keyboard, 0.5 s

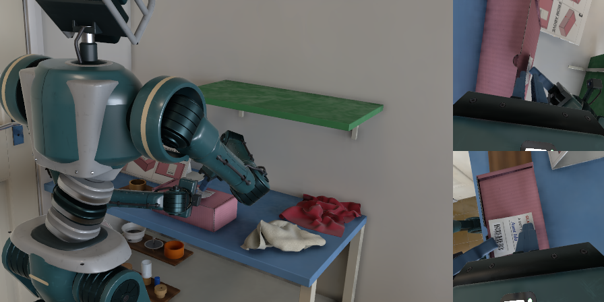R -47 631 1536, -41 86 32, 54 -5 84, 0. L -77 629 1466, 19 28 94, 17 -95 25, 13. Base. Camera 726, 1 31 95, 100 -5 0

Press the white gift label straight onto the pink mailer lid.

R> a6 r15 s9 L> a49 r16 s3 z12
